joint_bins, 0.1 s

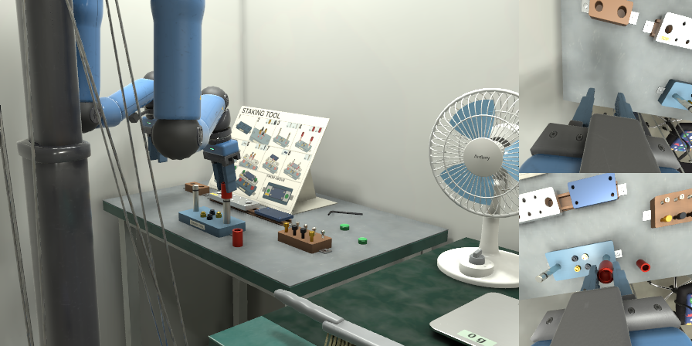R joints -42 -17 119 -7 -95 41, 304 -51 124, 17 0 -99, -1 -100 0, 28. L joints 23 -14 120 0 -106 -23, 323 321 141, 0 0 -100, 1 -100 0, 40. Torso joints 808. Base. Camera -602 -1268 511, 62 75 -23, 77 -64 0

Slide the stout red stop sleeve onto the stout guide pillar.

128 128 124 128 132 128 0 128 128 128 128 128 128 107 128 128 128 128
